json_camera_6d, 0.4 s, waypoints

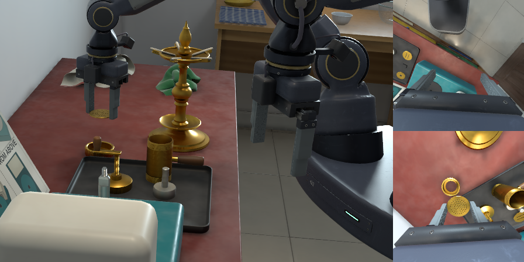R -216 -47 1491, -6 93 37, 87 23 -43, 55. L 118 28 954, -7 92 38, 39 37 -84, 110. Base. Camera 656, 7 -92 -37
{"right": {"position": [-0.216, -0.047, 1.491], "rotation": [0.481, -0.300, 0.824, 0.875, 0.231, -0.426], "gripper": 0.055}, "left": {"position": [0.118, 0.028, 0.954], "rotation": [0.918, -0.089, 0.386, 0.390, 0.371, -0.843], "gripper": 0.110}, "base": [0.000, 0.000, 0.000]}

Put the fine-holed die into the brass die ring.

{"right": {"position": [-0.237, -0.012, 1.528], "rotation": [0.444, -0.305, 0.842, 0.893, 0.227, -0.389], "gripper": 0.045}, "left": {"position": [0.118, 0.028, 0.953], "rotation": [0.918, -0.089, 0.387, 0.390, 0.371, -0.842], "gripper": 0.110}, "base": [0.000, 0.000, 0.001]}
